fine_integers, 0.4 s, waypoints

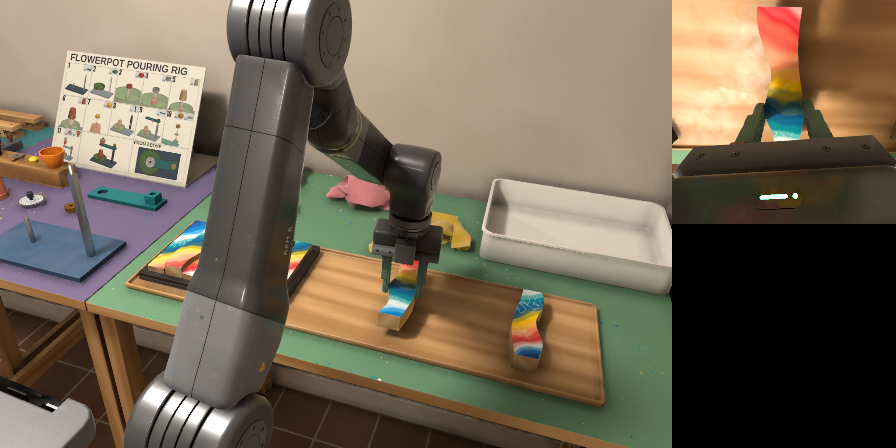R 523 -95 56, 0 0 -100, 16 -99 0, 47. Base. Camera -263 -277 655, 80 32 -51, 38 -92 2
52325,-9509,5585,-31273,-2561,71,4685,0,0,0

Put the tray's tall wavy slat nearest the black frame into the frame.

52340,-5732,10150,-30253,-7799,95,3696,1,-22,0
